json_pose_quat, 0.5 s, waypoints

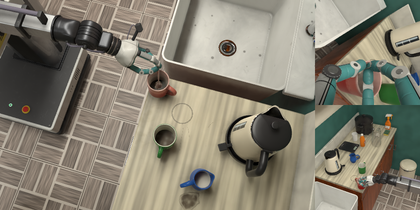R 12 801 125, -4 86 -52, 88 27 38, 5, tips 0 -12 146, 8 6 147, -8 6 145. Camera 378 922 1074, -24 -8 -97, -28 96 -1
{"arm": {"position": [0.012, 0.801, 0.125], "rotation": [0.269, -0.442, -0.750, -0.412], "gripper": 0.005, "thumb": [0.000, -0.012, 0.146], "index": [0.008, 0.006, 0.147], "middle": [-0.008, 0.006, 0.145]}}

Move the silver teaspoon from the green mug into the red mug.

{"arm": {"position": [0.012, 0.797, 0.126], "gripper": 0.022, "thumb": [0.000, -0.020, 0.146], "index": [0.017, 0.010, 0.146], "middle": [-0.017, 0.010, 0.146]}}
